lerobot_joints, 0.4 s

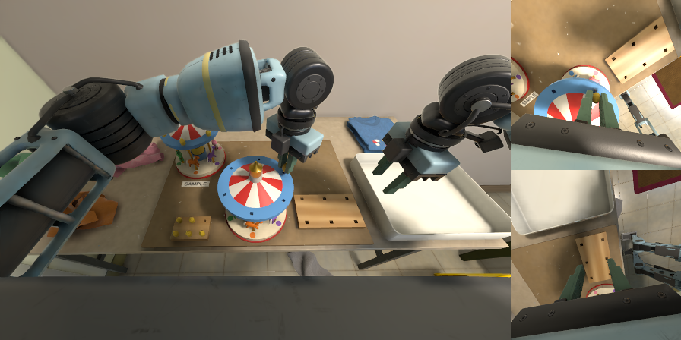R joints 136 65 -105 124 -80 89 -33, 403 -299 213, 0 0 -100, -100 -1 0, 43. L joints 115 0 -83 84 91 -97 -146, 450 -76 208, -1 0 -100, -76 -65 1, 13. Torso joints 431. Base. Head 0 51. Camera 176 0 535, 62 0 -78, 0 -100 0
{"right_j1.pos": 135.7, "right_j2.pos": 65.1, "right_j3.pos": -104.8, "right_j4.pos": 123.8, "right_j5.pos": -79.6, "right_j6.pos": 89.4, "right_j7.pos": -33.3, "right_grip.pos": 39, "left_j1.pos": 115.4, "left_j2.pos": 0.4, "left_j3.pos": -83.0, "left_j4.pos": 84.0, "left_j5.pos": 91.2, "left_j6.pos": -96.8, "left_j7.pos": -146.0, "left_grip.pos": 12, "t1.pos": 431.3, "forward.pos": 0.0, "left.pos": 0.0, "turn_left.pos": 0.0, "pan.pos": 0.0, "tilt.pos": 51.5}

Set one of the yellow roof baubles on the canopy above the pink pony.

{"right_j1.pos": 135.6, "right_j2.pos": 65.1, "right_j3.pos": -104.8, "right_j4.pos": 123.8, "right_j5.pos": -79.7, "right_j6.pos": 89.4, "right_j7.pos": -33.3, "right_grip.pos": 39, "left_j1.pos": 114.6, "left_j2.pos": 0.8, "left_j3.pos": -84.9, "left_j4.pos": 84.5, "left_j5.pos": 90.5, "left_j6.pos": -94.9, "left_j7.pos": -146.0, "left_grip.pos": 0, "t1.pos": 431.7, "forward.pos": 0.0, "left.pos": 0.0, "turn_left.pos": 0.0, "pan.pos": 0.0, "tilt.pos": 51.4}
